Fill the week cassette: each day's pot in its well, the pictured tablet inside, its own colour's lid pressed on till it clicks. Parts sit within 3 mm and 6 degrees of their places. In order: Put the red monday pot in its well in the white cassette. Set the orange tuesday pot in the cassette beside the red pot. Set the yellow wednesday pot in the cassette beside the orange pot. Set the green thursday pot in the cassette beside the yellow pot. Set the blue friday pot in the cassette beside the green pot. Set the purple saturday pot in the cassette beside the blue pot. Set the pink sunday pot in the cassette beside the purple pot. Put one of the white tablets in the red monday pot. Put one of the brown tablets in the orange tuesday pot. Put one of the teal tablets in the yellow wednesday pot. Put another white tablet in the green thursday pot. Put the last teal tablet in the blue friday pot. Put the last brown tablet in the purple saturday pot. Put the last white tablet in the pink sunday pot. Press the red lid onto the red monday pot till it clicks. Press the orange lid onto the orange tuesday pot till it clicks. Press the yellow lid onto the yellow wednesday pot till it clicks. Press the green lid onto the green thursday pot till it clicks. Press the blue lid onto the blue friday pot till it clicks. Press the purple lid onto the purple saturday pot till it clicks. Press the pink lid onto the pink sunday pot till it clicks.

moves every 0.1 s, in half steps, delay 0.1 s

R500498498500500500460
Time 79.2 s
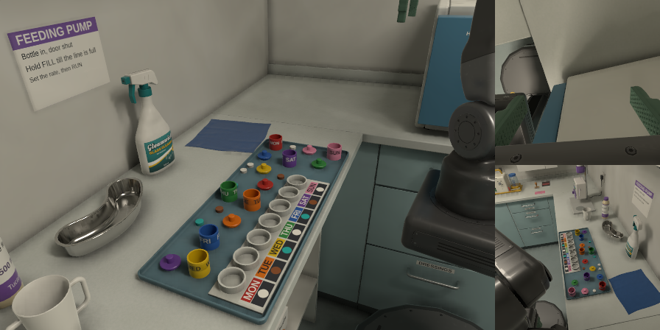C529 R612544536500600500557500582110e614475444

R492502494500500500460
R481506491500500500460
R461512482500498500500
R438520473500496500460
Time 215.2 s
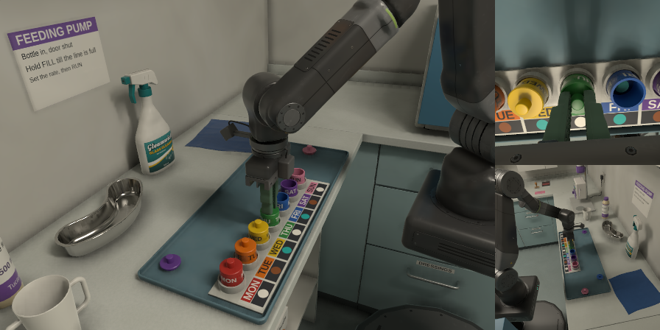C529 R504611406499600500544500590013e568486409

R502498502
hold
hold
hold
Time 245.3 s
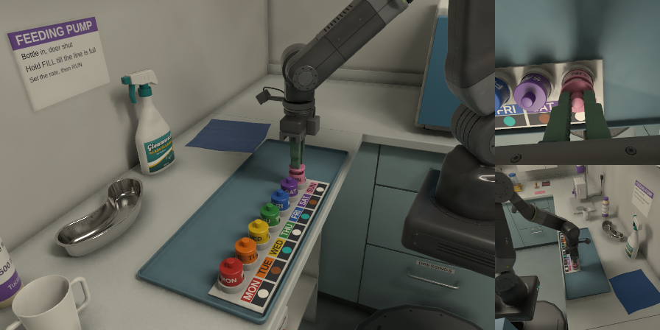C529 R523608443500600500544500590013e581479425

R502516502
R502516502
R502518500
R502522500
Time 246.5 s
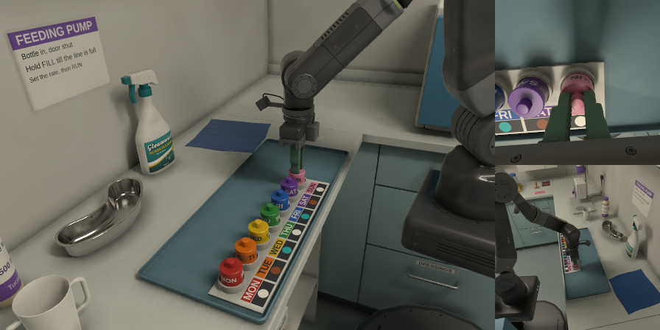C529 R523611443500600500544500590013e578480425

hold
hold
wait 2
R502488502
R500472500500500500540
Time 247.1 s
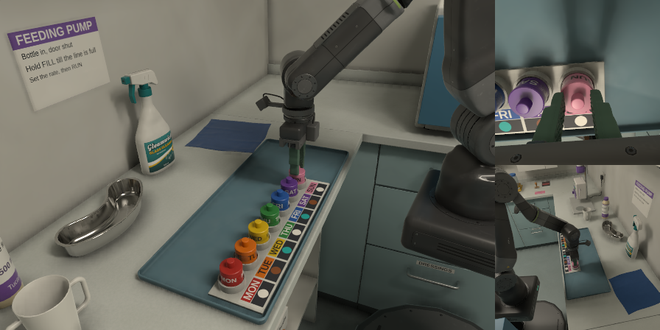C529 R523611443500600500544500590026e578480425

R498446492500500500540
R493428482500500500540
R488418471500500500540
R482418461500500500530
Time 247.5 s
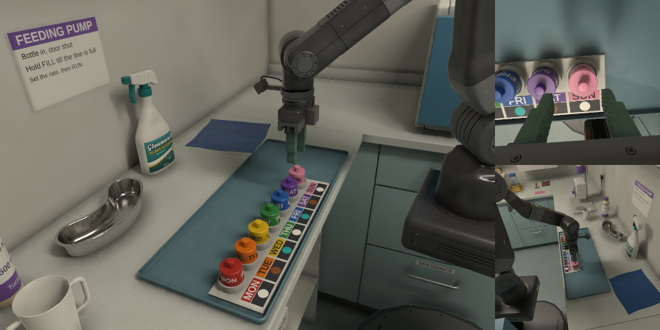C529 R522599441500600500544500590060e586478424

R480422457
R482430459
R486448469
R491468480
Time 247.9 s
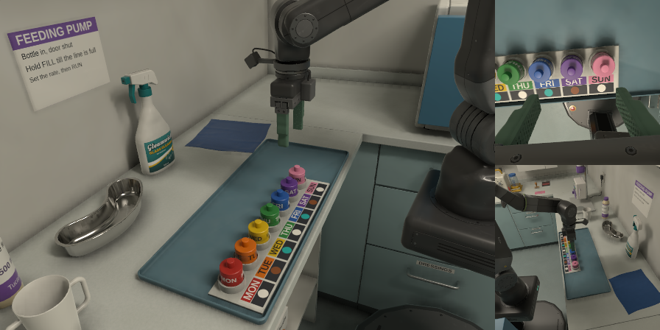C529 R517583432500600501544499590080e595475422

R495486490
hold
hold
hold
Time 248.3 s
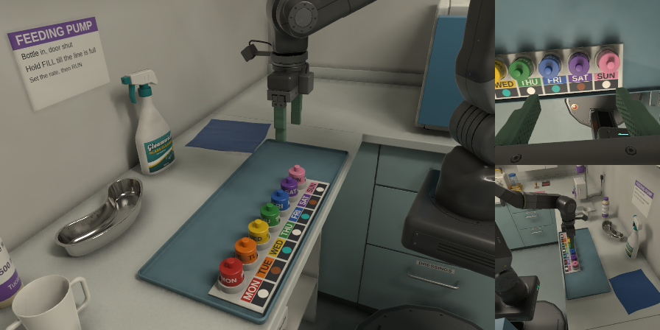C529 R516580430500600500544499590080e596475422

R502500502
hold
R502500502
hold
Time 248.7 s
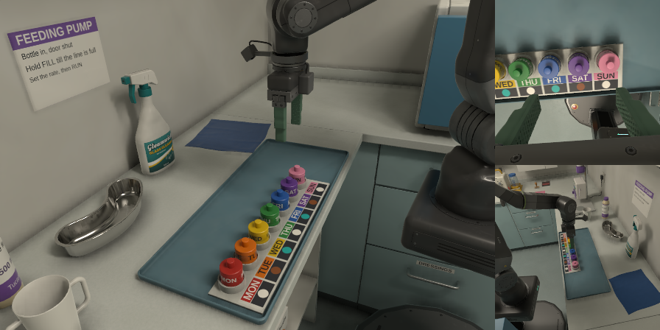C529 R516580430500600500544500590080e596475422

hold
hold
hold
hold
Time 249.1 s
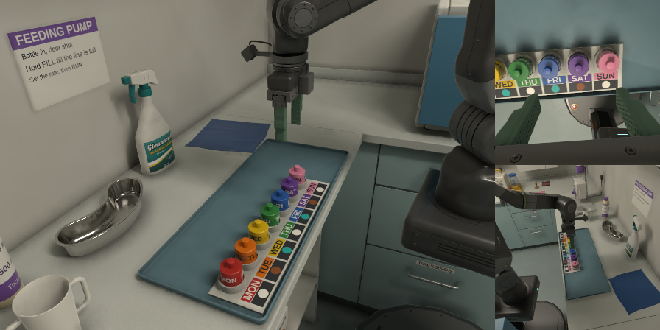C529 R516580430500600500544500590080e596475422

done
